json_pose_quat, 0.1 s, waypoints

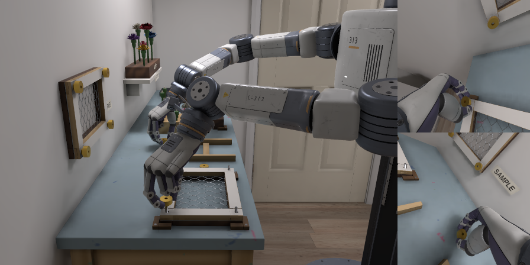R 626 -294 29, 0 0 -100, 97 24 0, 18, tips 14 28 124, 25 59 125, 6 61 125, -10 40 59, -21 39 54. L 693 139 57, 0 0 -100, -92 -40 0, 18, tips 16 -28 125, 25 -59 125, 7 -61 126, -10 -43 56, -22 -42 51. Base. Camera 781 732 399, -25 -91 -32, -96 26 0
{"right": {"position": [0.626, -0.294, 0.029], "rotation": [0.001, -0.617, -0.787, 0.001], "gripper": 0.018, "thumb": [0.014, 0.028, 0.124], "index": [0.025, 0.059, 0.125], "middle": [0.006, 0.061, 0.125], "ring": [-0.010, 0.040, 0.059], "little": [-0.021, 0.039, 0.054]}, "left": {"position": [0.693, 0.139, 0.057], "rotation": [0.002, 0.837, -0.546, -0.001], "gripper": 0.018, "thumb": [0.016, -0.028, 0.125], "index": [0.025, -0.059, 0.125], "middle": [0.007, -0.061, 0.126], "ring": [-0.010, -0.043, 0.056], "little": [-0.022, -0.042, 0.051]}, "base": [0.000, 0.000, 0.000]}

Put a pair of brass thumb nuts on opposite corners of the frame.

{"right": {"position": [0.626, -0.294, 0.046], "gripper": 0.003, "thumb": [0.016, 0.046, 0.118], "index": [0.022, 0.050, 0.122], "middle": [0.006, 0.053, 0.121], "ring": [-0.010, 0.040, 0.058], "little": [-0.021, 0.039, 0.053]}, "left": {"position": [0.693, 0.139, 0.058], "rotation": [-0.001, 0.834, -0.551, 0.002], "gripper": 0.004, "thumb": [0.018, -0.048, 0.118], "index": [0.023, -0.051, 0.122], "middle": [0.006, -0.051, 0.122], "ring": [-0.010, -0.042, 0.056]}, "base": [-0.001, 0.000, 0.000]}
